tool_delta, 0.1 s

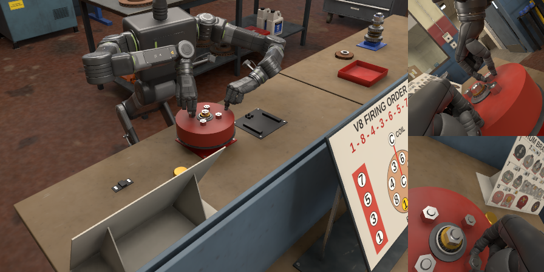R -61 694 1124, 0 100 -1, 13 -1 -99, 5, tips 7 33 123, 17 60 125, 7 45 63, -10 43 56, -22 42 51. L 73 702 1169, -40 87 -28, 72 49 49, 0, tips 21 -44 81, 17 -51 125, 6 -44 74, -10 -40 66, -22 -39 60. Base. Camera 1639, -1 58 81, 100 3 0

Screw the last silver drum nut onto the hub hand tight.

R499500499500500507495t517535483i506468484m500500500r500499500l500500500 L501502505499500500500t501500500i499498500m500500500r500500501l500500500 B500500500
